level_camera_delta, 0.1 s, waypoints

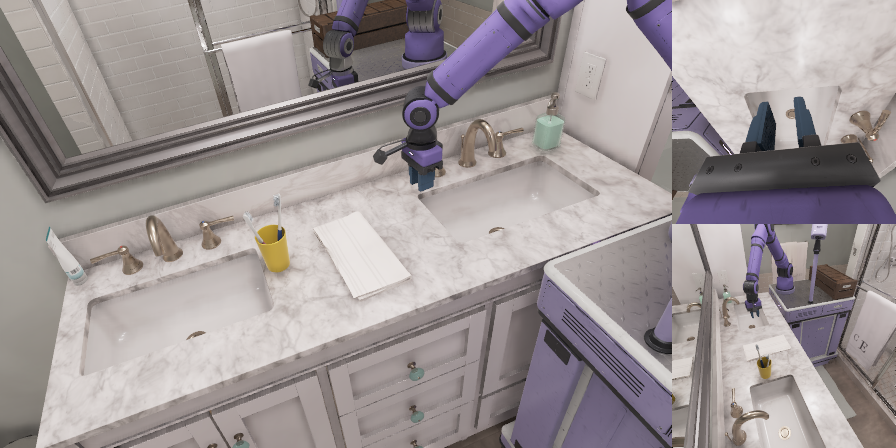R 132 618 893, 0 100 0, -42 0 91, 26. Camera 1669, -8 63 77, 99 12 0

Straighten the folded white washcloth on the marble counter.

done
